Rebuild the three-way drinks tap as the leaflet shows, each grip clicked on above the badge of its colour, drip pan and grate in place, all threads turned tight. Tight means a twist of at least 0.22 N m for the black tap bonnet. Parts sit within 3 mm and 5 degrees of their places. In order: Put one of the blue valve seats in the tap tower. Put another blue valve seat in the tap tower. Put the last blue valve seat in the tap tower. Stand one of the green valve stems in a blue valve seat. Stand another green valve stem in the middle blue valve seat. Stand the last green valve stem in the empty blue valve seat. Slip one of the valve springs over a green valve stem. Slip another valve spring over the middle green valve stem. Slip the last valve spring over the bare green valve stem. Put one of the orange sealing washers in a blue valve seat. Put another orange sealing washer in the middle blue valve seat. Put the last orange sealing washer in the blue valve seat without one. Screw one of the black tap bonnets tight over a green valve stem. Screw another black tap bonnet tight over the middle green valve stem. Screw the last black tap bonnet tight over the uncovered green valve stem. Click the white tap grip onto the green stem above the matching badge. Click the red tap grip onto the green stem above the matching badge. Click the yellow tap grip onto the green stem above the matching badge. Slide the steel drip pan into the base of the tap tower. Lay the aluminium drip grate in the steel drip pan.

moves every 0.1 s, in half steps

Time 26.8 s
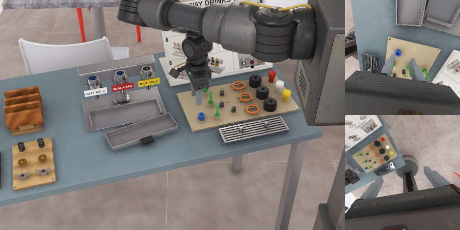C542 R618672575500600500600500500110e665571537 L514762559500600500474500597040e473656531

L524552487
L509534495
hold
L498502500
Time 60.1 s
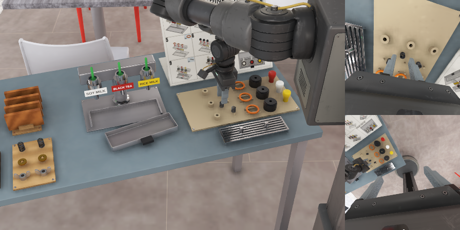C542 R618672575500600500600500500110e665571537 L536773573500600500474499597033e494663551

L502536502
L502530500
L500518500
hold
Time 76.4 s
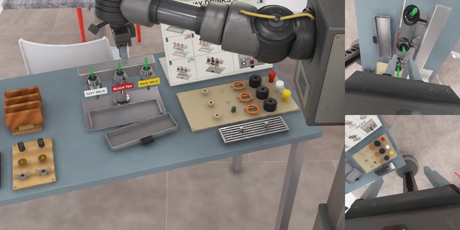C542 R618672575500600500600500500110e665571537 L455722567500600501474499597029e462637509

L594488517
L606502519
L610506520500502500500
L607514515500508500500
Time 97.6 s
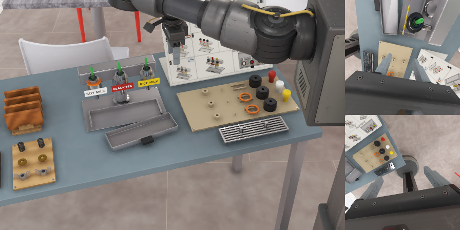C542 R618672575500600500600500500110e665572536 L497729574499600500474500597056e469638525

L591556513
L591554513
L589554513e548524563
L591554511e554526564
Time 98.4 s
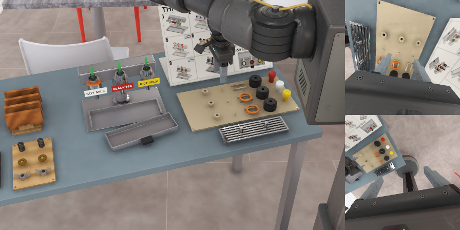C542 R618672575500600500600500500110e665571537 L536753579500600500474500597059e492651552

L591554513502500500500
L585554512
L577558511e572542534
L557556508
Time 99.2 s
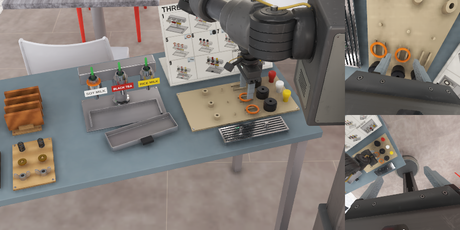C542 R618672575500600500600500500110e665571537 L558773583500600500474500597059e513667562

hold
hold
L500514500
L500528500
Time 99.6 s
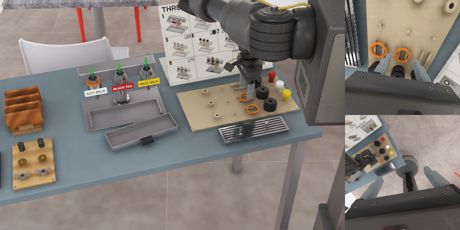C542 R618672575500600500600500500110e665571537 L558774583500600500474500597059e513668562

L500532500
L500526500
L500516500
hold
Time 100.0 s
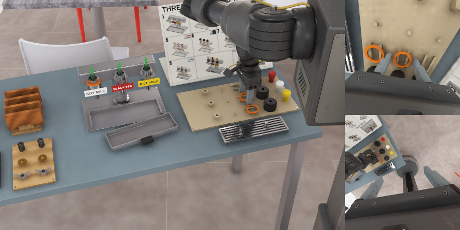C542 R618672575500600500600500500110e665571537 L558779583500600500474500597059e515671562

hold
L500500498500500500483
hold
hold
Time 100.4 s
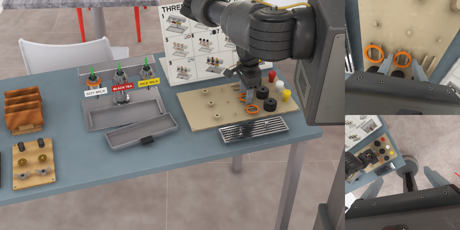C542 R618672575500600500600500500110e665571537 L558779583500600500474500597046e515672562

hold
hold
hold
L498474500500500500494
L490448499
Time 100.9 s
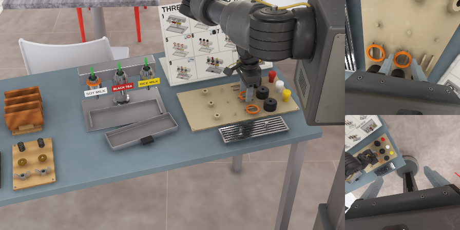C542 R618672575500600500600500500110e665571537 L558776583500600501474499597046e514670562

L464434497e458448494
L437432491e436442481
L419432488e426444469
L411436487
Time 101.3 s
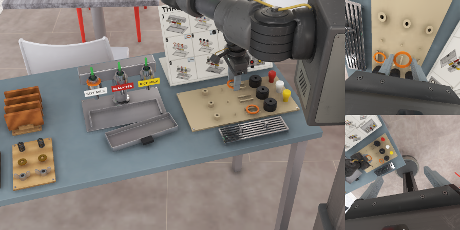C542 R618672575500600500600500500110e665571537 L544761581500600501474499597046e501659558

L411438489
L413438490
L413436490
L411436489
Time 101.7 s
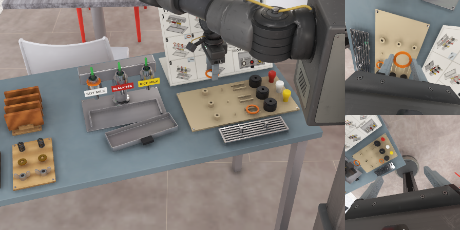C542 R618672575500600500600500500110e665571537 L524747579500600501474499597046e485649546

Re498500500 L411436489e446454442
L413436490
L411436489
L411438489
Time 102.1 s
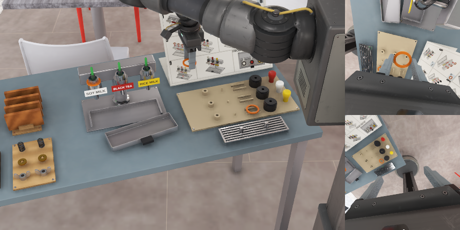C542 R618672575500600500600500500110e665571537 L505733576501600501474499597046e474640533

L413438488
L411442487
L403452486
L400468482e477490450
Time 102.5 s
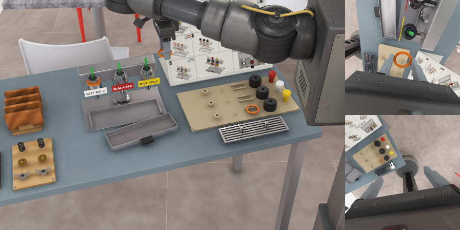C542 R618672575500600500600500500110e665571537 L485722573501600501474500597046e466636520

L396484479e480496455
L392494477e482504457
L392500477e485508464
L396502477e490508474
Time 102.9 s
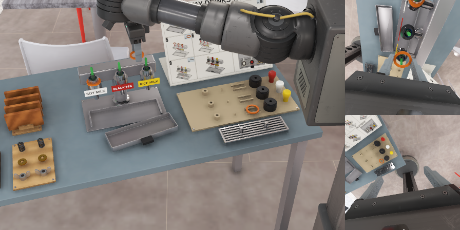C542 R618672575500600500600500500110e665571536 L461721568501600500474500597046e463637511

L410512479e494508485
L432524484
L461540492
L488548498
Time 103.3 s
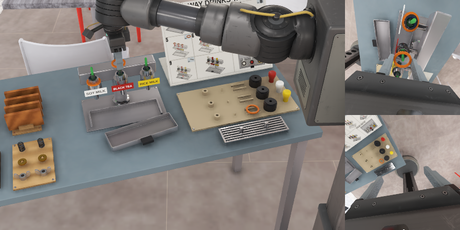C542 R618672575500600500600500500110e665571536 L449727565501600500474500597046e462639509

L500548502
L502540502
L502524500
hold
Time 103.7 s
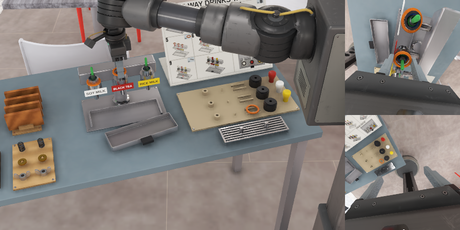C542 R618672575500600500600500500110e665571536 L449735566500600500474500597046e462642511

hold
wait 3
L502500500
hold
L502498500
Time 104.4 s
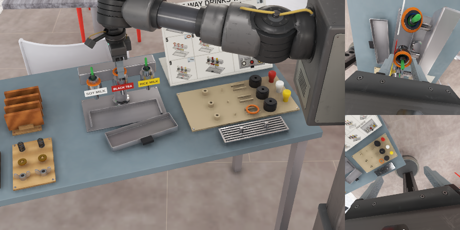C542 R618672575500600500600500500110e665571536 L449735566500600500474500597046e462642511

hold
hold
L500504500
L500510500
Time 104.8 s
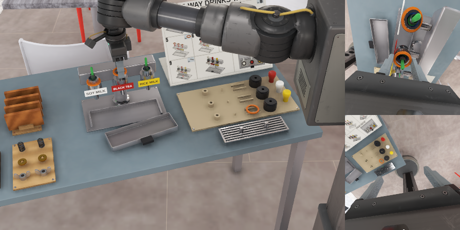C542 R618672575500600500600500500110e665571536 L449735566500600500474500597046e462642511

L500514500
L500516500
L500518500
L500516500
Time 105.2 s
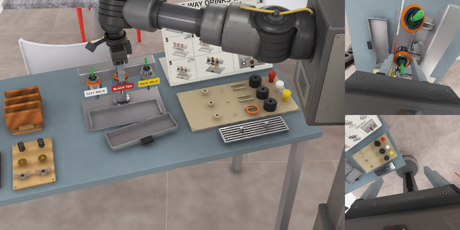C542 R618672575500600500600500500110e665571536 L449739566500600500474500597046e463643512

L500510500
hold
L500500500
hold
hold
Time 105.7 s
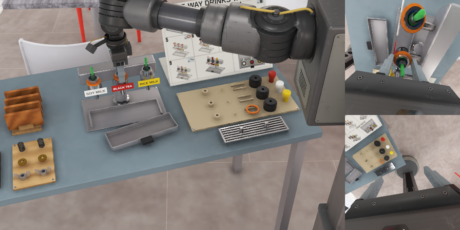C542 R618672575500600500600500500110e665571536 L449739566500600500474500597046e463644512

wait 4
L498502500500500500510
hold
hold
hold
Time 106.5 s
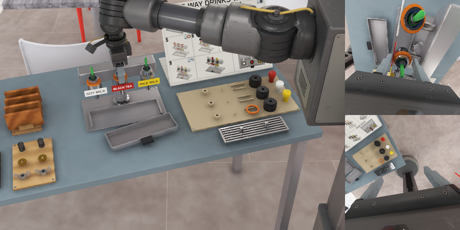C542 R618672575500600500600500500110e665571536 L449740566500600500474500597056e463644512

hold
L502498498
L502484498
L502462500
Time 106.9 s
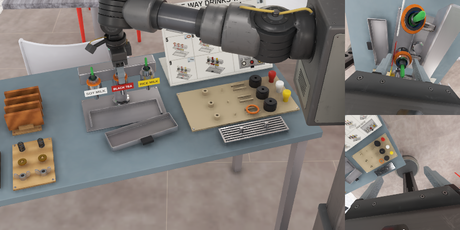C542 R618672575500600500600500500110e665571536 L449739566500600500474500597056e463643512

L502442500
L502426500
L520432503
L551452509e502478500
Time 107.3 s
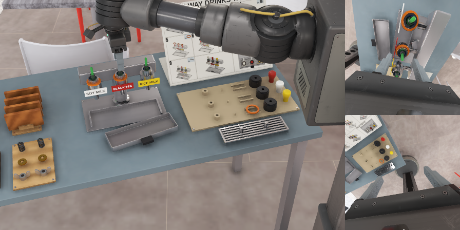C542 R618672575500600500600500500110e665571537 L451725566500600501474499597056e462639509

L581474514e505480509
L598490518
L606502519
L608506519
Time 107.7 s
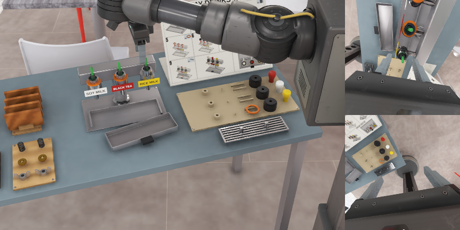C542 R618672575500600500600500500110e665571536 L470722570500600501474499597056e463636512

L607514515
L604526509
L605538501
L598546496e522508546
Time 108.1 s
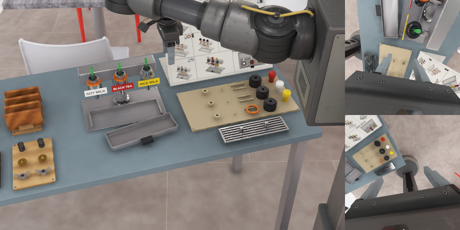C542 R618672575500600500600500500110e665571536 L493727572499600500474499597056e467637521

L596552491e527512550
L594554491e531520553
L594554491e536524558
L594552491
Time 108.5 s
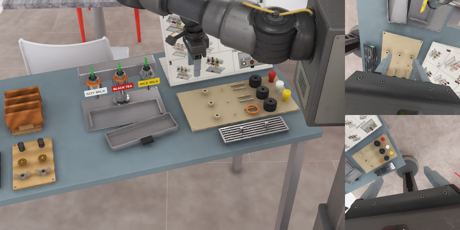C542 R618672575500600500600500500110e665571536 L513738570500600500474500597056e474641533

L596554491
L594554491
L594552491500502500503
L594552491
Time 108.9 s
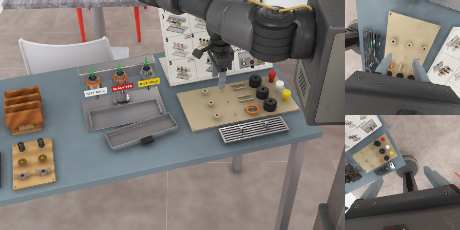C542 R618672575500600500600500500110e665571537 L534750568500600500475500597056e486650547

L594552493e573542557
L594554493e579542554
L590556493
L580556491
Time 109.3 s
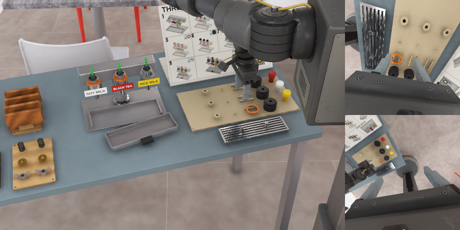C542 R618672575500600500600500500110e665571537 L554762567500600500475500597059e504660559

L559554494
L533550497
L512534500
L502514498
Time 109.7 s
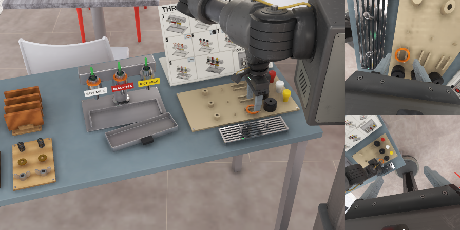C542 R618672575500600500600500500110e665571537 L563773566500600500475500597059e512669561

hold
hold
hold
L500514500
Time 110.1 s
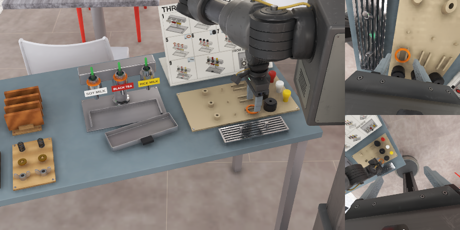C542 R618672575500600500600500500110e665571537 L563773566500600500475500597059e512669561

L500528500
L500530500
L500524500
L500514500
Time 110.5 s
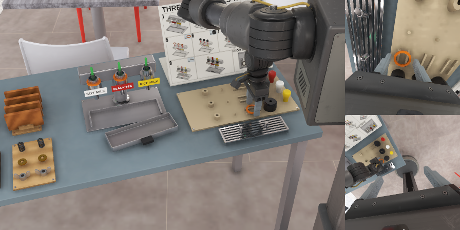C542 R618672575500600500600500500110e665571537 L563779566500600500475500597059e513673560

L500504500
hold
L500500500500500500483
hold
hold
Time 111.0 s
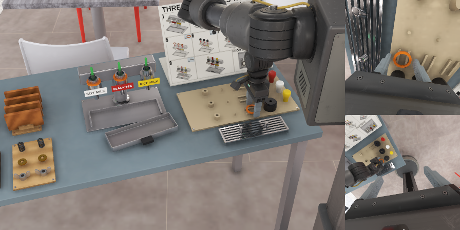C542 R618672575500600500600500500110e665571537 L563779566500600500475500597052e513674560

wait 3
L500500500500500500494
hold
hold
L498476500e493478505
L490452501e483460506
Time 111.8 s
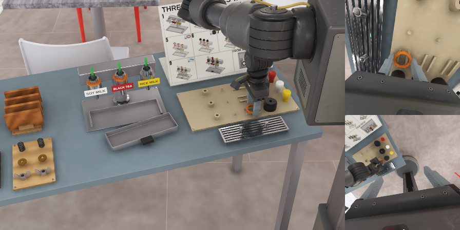C542 R618672575500600500600500500110e665571537 L562778566500600500475500597046e513672561

L465438503e460452494
L441436504e440448481
L424438505e427442471
L416442506e424444463
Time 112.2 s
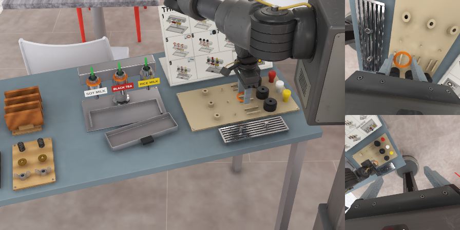C542 R618672575500600500600500500110e665571537 L551764567500600501475499597046e501661557

L412442508e424448455
L412442508e426450449
L414440506e433450446
L414440508e437454443
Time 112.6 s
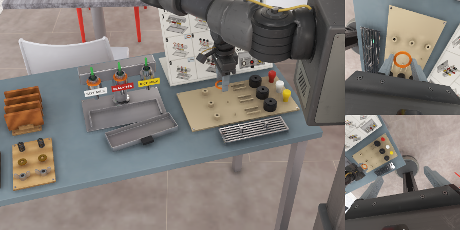C542 R618672575500600500600500500110e665571537 L532751569500600500475500597046e485650546

L414442508e444460442
Re500502500 L414444506e450462440
L414442508500498500500e456464441
L414442508
